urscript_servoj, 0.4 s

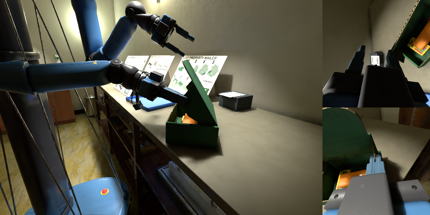R joints -27 -17 109 -59 -46 67, 505 -150 145, 92 -22 -34, -24 -97 -2, 2. L joints -32 1 130 -17 -73 -66, 528 12 301, 83 -19 -52, -53 -4 -85, 50. Torso joints 738. Base. Camera 457 -604 272, -3 95 -32, 100 3 0
servoj([-0.4769, -0.2959, 1.9093, -1.0293, -0.7972, 1.1634]) # right
rq_move(250) # right
servoj([-0.5524, 0.0111, 2.2616, -0.2944, -1.2828, -1.1502]) # left
rq_move(118) # left
set_torso([0.738])
set_base([0.000, 0.000, 0.0000])

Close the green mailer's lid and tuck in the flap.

servoj([-0.4764, -0.2940, 1.9070, -1.0266, -0.7980, 1.1615]) # right
rq_move(255) # right
servoj([-0.5978, 0.1592, 2.0711, -0.3163, -1.3673, -1.2595]) # left
